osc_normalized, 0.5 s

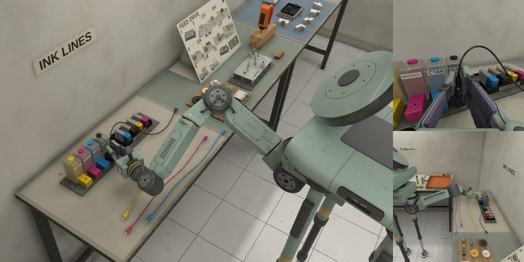R 787 337 89, 98 -13 -15, -13 -99 0, 11. Base. Camera -79 922 1192, 45 -56 -70, -74 -67 6

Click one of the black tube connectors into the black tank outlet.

[0.002, -0.006, -0.015, 0.000, 0.000, 0.000, 0.99, 0.000, 0.000, 0.000]
